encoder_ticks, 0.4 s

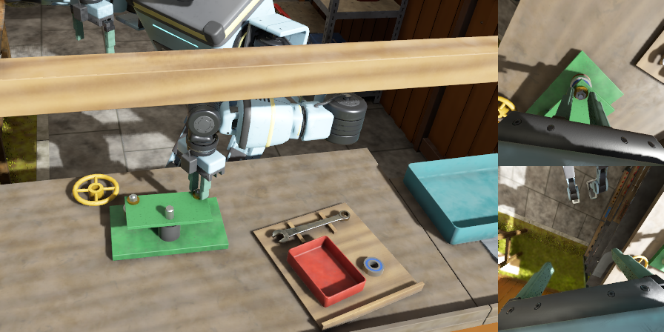R joints 124 28 -59 120 -65 115 -80, 347 -112 1124, 0 0 -100, 0 100 0, 110. L joints 127 70 -95 116 -85 92 -141, 441 352 965, 1 0 -100, 13 99 0, 27. Torso joints 403. Base. Camera 1189 995 1848, -64 -44 -63, -62 78 10
3461,2365,1377,3412,1307,3361,1133,110,3492,2841,969,3370,1076,3096,444,27,403,0,0,2048

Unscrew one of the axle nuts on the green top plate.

3461,2365,1377,3412,1306,3361,1133,110,3492,2841,969,3370,1075,3095,444,0,403,0,0,2048
